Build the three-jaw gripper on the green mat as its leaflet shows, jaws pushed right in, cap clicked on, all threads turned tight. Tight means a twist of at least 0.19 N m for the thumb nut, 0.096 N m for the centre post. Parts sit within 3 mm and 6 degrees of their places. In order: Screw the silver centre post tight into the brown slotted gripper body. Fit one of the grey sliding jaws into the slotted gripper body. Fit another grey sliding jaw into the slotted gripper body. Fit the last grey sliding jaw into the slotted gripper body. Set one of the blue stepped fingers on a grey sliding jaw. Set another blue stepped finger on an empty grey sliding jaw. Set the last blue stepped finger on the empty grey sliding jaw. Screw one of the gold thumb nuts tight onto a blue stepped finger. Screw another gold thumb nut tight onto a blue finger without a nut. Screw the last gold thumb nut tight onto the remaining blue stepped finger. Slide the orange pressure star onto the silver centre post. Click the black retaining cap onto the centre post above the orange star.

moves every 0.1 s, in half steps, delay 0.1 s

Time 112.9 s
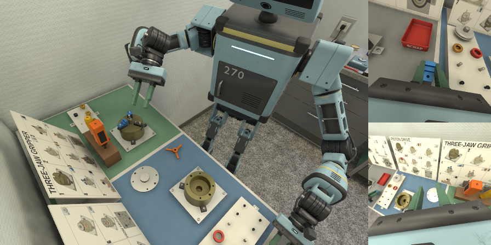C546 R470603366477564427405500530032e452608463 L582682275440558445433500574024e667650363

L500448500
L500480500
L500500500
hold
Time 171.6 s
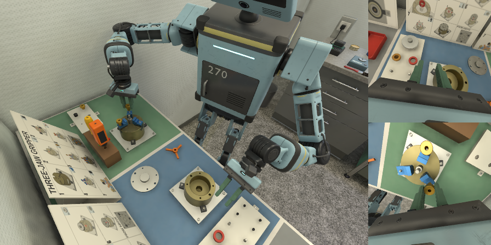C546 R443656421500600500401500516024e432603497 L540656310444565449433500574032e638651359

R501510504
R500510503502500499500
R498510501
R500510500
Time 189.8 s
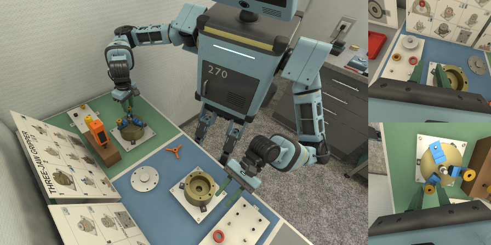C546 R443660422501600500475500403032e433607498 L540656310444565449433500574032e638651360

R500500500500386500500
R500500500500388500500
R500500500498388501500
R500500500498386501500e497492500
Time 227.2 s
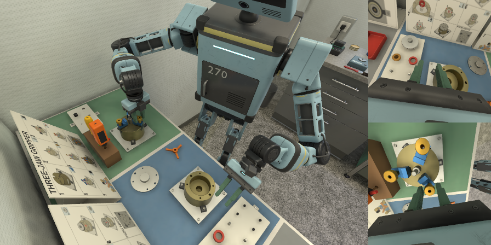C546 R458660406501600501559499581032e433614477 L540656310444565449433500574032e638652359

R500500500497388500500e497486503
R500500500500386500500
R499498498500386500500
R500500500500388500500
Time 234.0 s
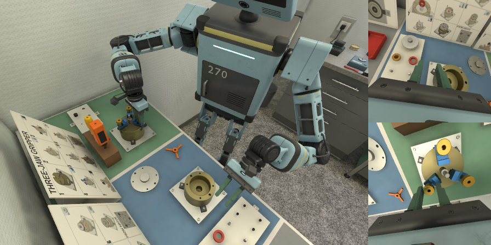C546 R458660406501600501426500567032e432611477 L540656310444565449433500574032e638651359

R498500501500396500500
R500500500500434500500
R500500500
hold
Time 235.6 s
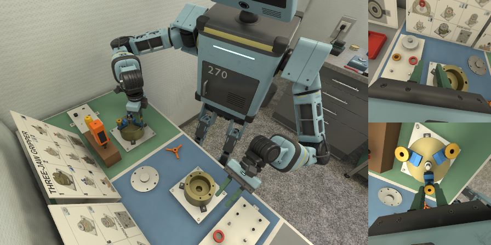C546 R458660405501600500523500597024e432613477 L540656310444565449433500574032e638652359

R498500501503614500500
R498500501500612500500e501504502
R498500501500612500500
R500500503503614500500
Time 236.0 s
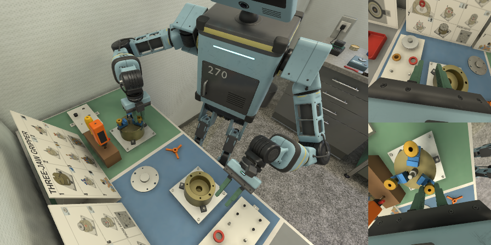C546 R458660405501600500588499548024e433615477 L540656310444565449433500574032e638652359

R500500503503614500500
R500500503502612499500
R500500503502612499500
R501500502503614500500e502504499
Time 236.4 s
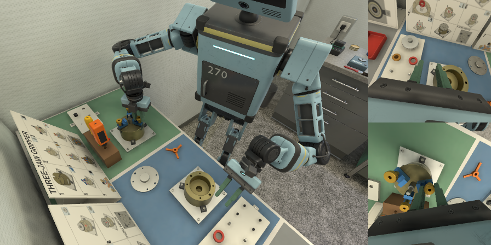C546 R458660405501600500590499456024e434618477 L540656310444565449433500574032e638652359

R501500502503612500500
R501500502502612499500
R501498502500614500500
R501498502501614502500
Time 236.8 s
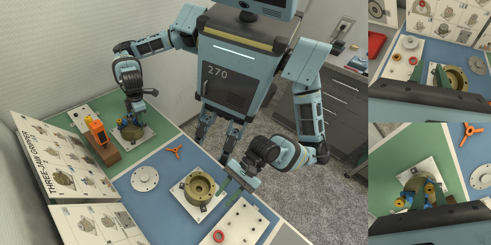C546 R458660405501600500538500407024e434619477 L540656310444565449433500574032e638651359

R501498502502612499500
R501498502502612499500
R501498502502606499500e503508497
R501500502502566499500
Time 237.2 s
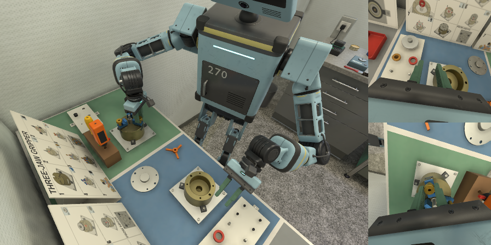C546 R458660405501600500456500410024e436622477 L540656310444565449433500574032e638651359

R501498502500524500500
hold
hold
R500498500502454499510
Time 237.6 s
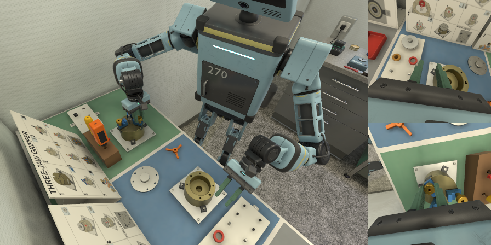C546 R458660406500600500432500427024e436622477 L540656310444565449433500574032e638652359

R500498500502406499508
R500500500500388500500
R500502500498388501500
R500500500498386501500
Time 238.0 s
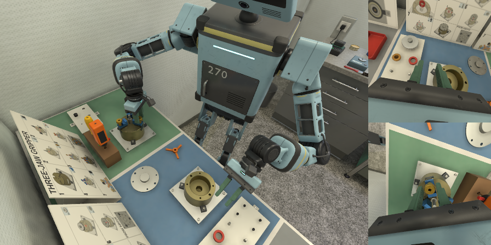C546 R458660406501600501479501402032e435621477 L540656310444565449433500574032e638652359

R500500500500386500500
R500500500500388500500e494482499
R500500500500388500500
R500498500500388500500
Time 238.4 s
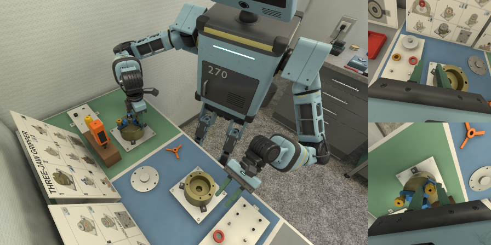C546 R458660406501600501559500419032e434618477 L540656310444565449433500574032e638652359

R500500500500388500500
R498500501500386500500
R498500501499386498500
R500500500499388498500
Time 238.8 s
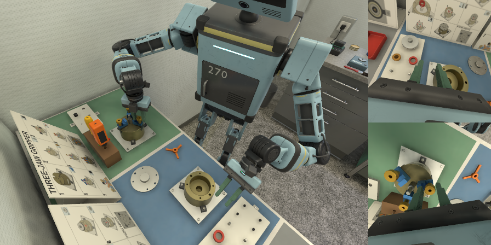C546 R458660406500600501600500500032e433615477 L540656310444565449433500574032e638652359

R500500500498388501500
R500500500498388501500
R500500500500386500500
R500500500500386500500e496486498
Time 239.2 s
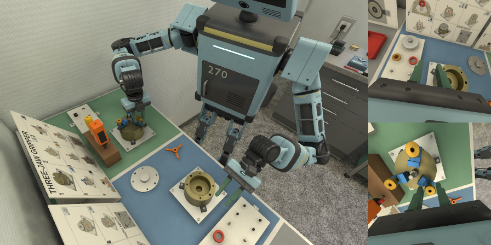C546 R458660406500600500574499567032e433614477 L540656310444565449433500574032e638652359

R500498497500386500500
R500498500500386500500
R500500500500386500500
R500502500499388498500
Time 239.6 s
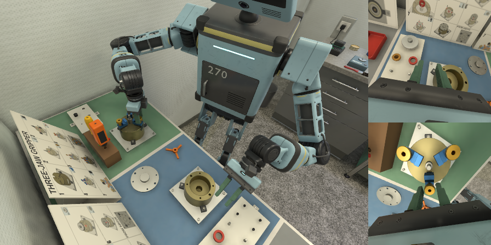C546 R458660406500600501500499600032e432612477 L540656310444565449433500574032e638652359

R500500500499388498500
R500498500498388501500
R500500500498388501500
R500500500500388500500e497486503
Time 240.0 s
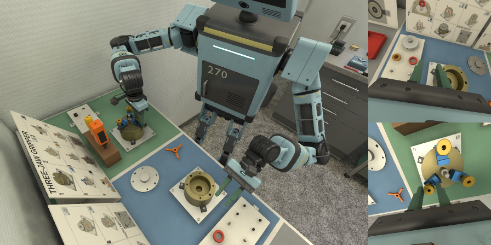C546 R458660406500600501426500567032e432611477 L540656310444565449433500574032e638652359

R500500500500396500500
R499498498500434500500
R500502500500474500500
hold
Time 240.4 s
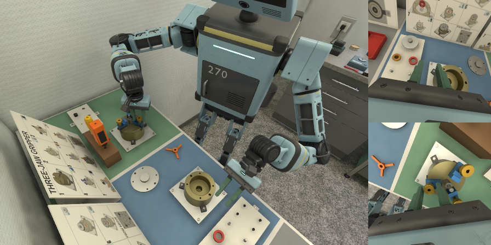C546 R458660406500600501400500504032e432609477 L540656310444565449433500574032e638651360

hold
R500500500500548500481
R500500500500594500500
R500500500500612500500
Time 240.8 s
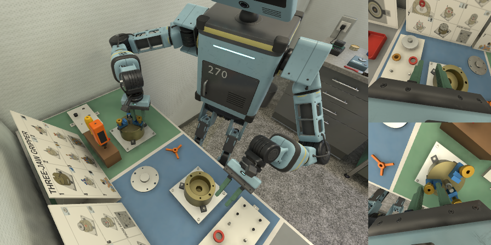C546 R458660406500600501401500514031e432609477 L540656310444565449433500574032e638651360

R498500501500614500500
R498500501500612500500
R498500501500614500500e500502500
R498500501500614500500
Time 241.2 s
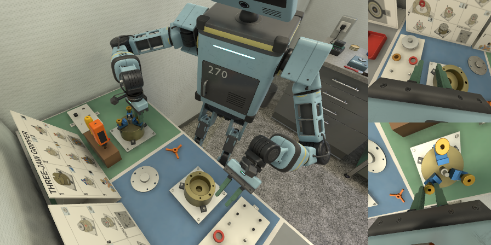C546 R458660406500600500444500583024e432611477 L540656310444565449433500574032e638651360

R498500501502612499500
R498500501503612500500
R498500501503614500500
R498500501501614502500
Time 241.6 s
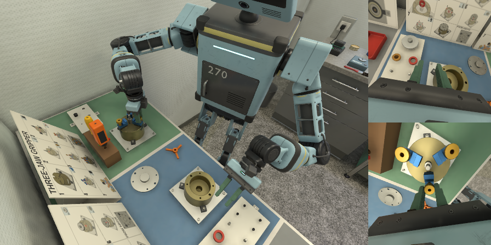C546 R458660405501600501534499594024e433613477 L540656310444565449433500574032e638652359

R498500501501612502500e502504499
R498500501501612502500
R498500501502612499500
R498500501502614499500
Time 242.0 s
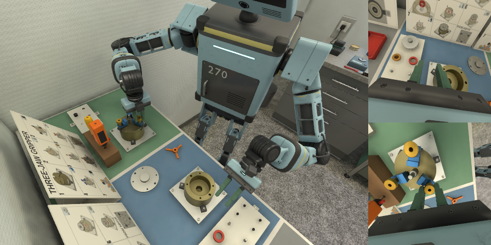C546 R458660405501600500592499538024e433615477 L540656310444565449433500574032e638651359

R501500502503614500500
R501500502501614502500
R501500502501614502500e502504499
R501500502502612499500
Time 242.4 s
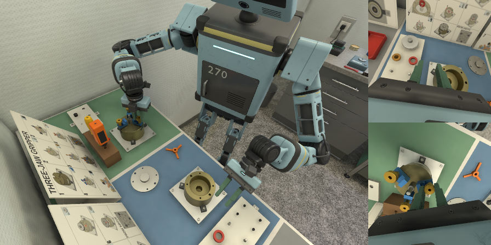C546 R458660405500600500594500466024e434617477 L540656310444565449433500574032e638652359

R501500502502612499500
R501500502502612499500
R501500502502612499500
R501500502502614499500
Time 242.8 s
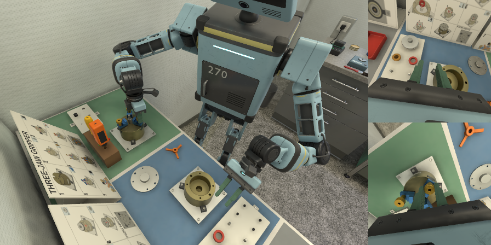C546 R458660405500600500538500408024e435619477 L540656310444565449433500574032e638651359

R501500502502614499500e502508499
R500500503501614502500
R498500501501606502500
R500500503503568500500
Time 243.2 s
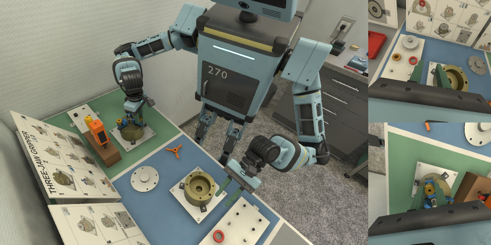C546 R458660405501600500457500410025e435621477 L540656310444565449433500574032e638652359

hold
R501500502500506500500
hold
hold
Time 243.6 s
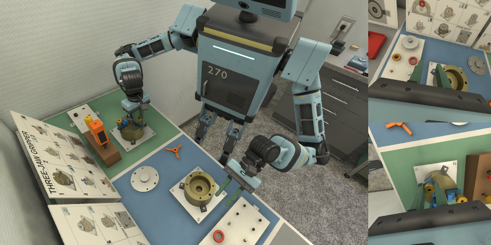C546 R458660405500600501432501427024e436622477 L540656310444565449433500574032e638652359

R501500502500500500510
R501500502500500500509
hold
hold
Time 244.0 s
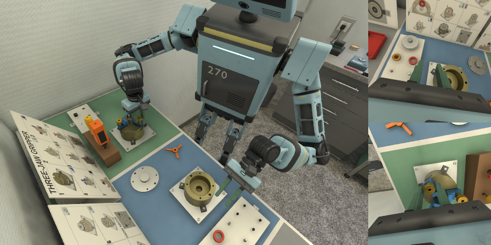C546 R458660406500600500432500427033e436622477 L540656310444565449433500574032e638652359

R502498499
R502484499500492500500
R506472498500482500491
R513468494497464503500e492474491
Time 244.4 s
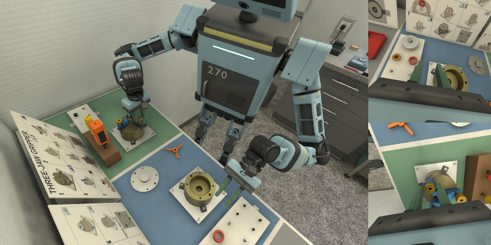C546 R458658406500600500435500424026e436622476 L540656310444565449433500574032e638652359

R522472495495444504500e490466490
R526484494497428505500e494476489
R530500493498418507500
R531502490496412508500
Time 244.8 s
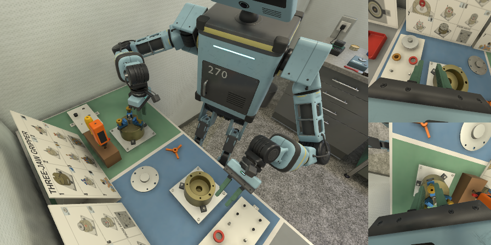C546 R463654404497600498474497404024e434617474 L540656310444565449433500574032e638652359

R532504492498412510500
R532504492498412510500
R532508492499412511500
R534508490500412513500
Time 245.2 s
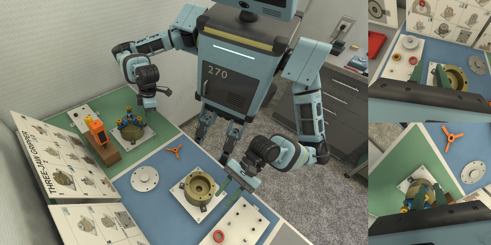C546 R470655402493599492546496412024e435617470 L540656310444565449433500574032e638651359

R534508490501412514500
R532508492501412514500e501492479
R532510492503414516500
R531510490504412517500
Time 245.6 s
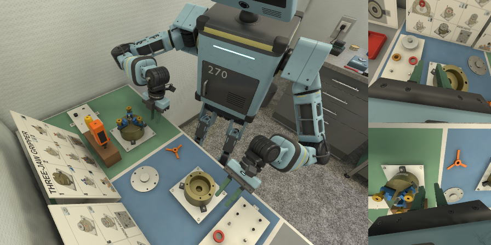C546 R477656401490599488587503451024e435617466 L540656310444565449433500574032e638652359

R532510492504414517500
R532512492505414519500
R532514492507412521500
R532514492507412521500
